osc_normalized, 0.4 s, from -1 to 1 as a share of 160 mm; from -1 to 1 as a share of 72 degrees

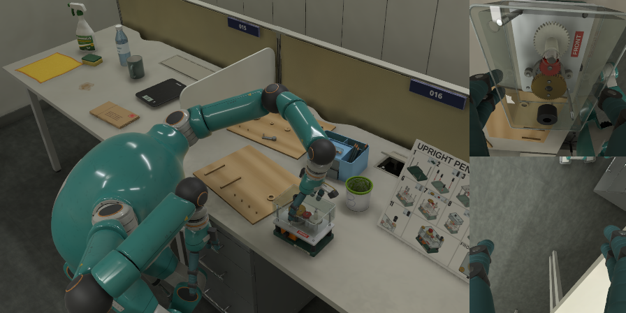R 343 -265 225, 0 0 -100, 0 100 0, 126, tips 0 -75 146, 12 74 147, -12 74 147. L 526 108 131, -22 12 -97, -45 -89 -1, 105, tips 0 62 146, 12 -59 147, -12 -59 147. Base. Camera 731 -1062 1196, -27 76 -59, 96 28 -7

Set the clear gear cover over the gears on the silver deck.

[0.000, 0.000, 0.000, 0.000, 0.000, 0.000, -1.00, 0.000, 0.000, 0.000, 0.000, 0.000, 0.000, 0.000, 0.000, 0.000, 0.001, 0.000, -0.024, 0.000, 0.000, 0.000, -0.43, 0.000, 0.000, 0.000, 0.000, 0.000, 0.000, 0.000, 0.000, 0.000, 0.000, 0.000, 0.000]
